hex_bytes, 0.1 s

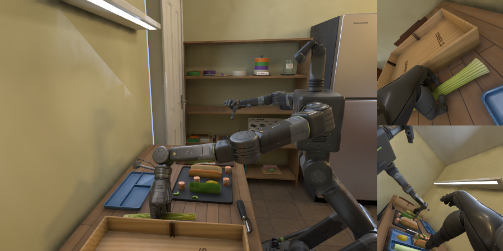R 276 313 1511, -32 50 -80, -19 -87 -46, 96, tips 15 -12 123, 21 106 124, 4 106 125, -13 107 122, -28 104 102. L -124 537 726, -3 100 0, 3 0 100, 11, tips 17 -28 107, 18 -64 108, 6 -45 63, -10 -42 56, -22 -41 51. Base. Camera 1404, 0 26 97, 100 2 0

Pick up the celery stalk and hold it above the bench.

8048048018008008000008008008008008008008008008008008008008008008007F382E7177FD80C82AFFF800800800800800800800800800800800800800800800800800800
